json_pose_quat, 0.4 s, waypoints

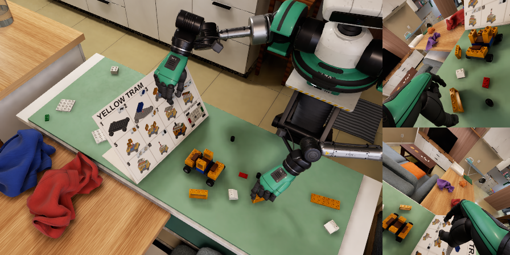R 578 -349 333, 0 0 -100, 100 -1 0, 11, tips 15 28 124, 15 65 125, 7 43 74, -10 40 66, -21 39 59. L 571 -5 77, 0 0 -100, -87 49 0, 51, tips 15 -2 124, 15 -91 125, 6 -44 74, -10 -40 66, -21 -39 60. Base. Camera 1104 48 1017, -52 -34 -78, -54 84 0
{"right": {"position": [0.578, -0.349, 0.333], "rotation": [0.001, -0.711, -0.703, -0.001], "gripper": 0.011, "thumb": [0.015, 0.028, 0.124], "index": [0.015, 0.065, 0.125], "middle": [0.007, 0.043, 0.074], "ring": [-0.010, 0.040, 0.066], "little": [-0.021, 0.039, 0.059]}, "left": {"position": [0.571, -0.005, 0.077], "rotation": [0.002, 0.507, -0.862, 0.002], "gripper": 0.051, "thumb": [0.015, -0.002, 0.124], "index": [0.015, -0.091, 0.125], "middle": [0.006, -0.044, 0.074], "ring": [-0.010, -0.040, 0.066], "little": [-0.021, -0.039, 0.060]}, "base": [0.000, 0.000, 0.000]}

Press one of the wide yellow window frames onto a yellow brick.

{"right": {"rotation": [0.001, -0.712, -0.702, 0.001], "gripper": 0.010, "thumb": [0.015, 0.029, 0.124], "middle": [0.007, 0.044, 0.074]}, "left": {"position": [0.571, -0.006, 0.074], "rotation": [0.002, 0.465, -0.885, 0.006], "gripper": 0.050, "index": [0.015, -0.091, 0.126], "ring": [-0.010, -0.040, 0.065]}, "base": [0.000, 0.000, 0.001]}
